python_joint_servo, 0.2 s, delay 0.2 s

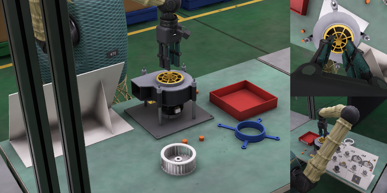R joints 148 23 45 111 -42 -66 56, 623 -45 231, 0 0 -100, 0 -100 0, 33. Torso joints 508. Base. Camera 1816 -1129 987, -68 55 -49, 64 76 -4
arm.servo_j([2.580, 0.402, 0.793, 1.944, -0.735, -1.152, 0.976])
arm.gripper.move(0.033)
torso.move(0.508)
base.move(0.000, 0.000, 0.000)

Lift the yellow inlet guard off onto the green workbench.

arm.servo_j([2.559, 0.393, 0.774, 1.967, -0.757, -1.108, 0.989])
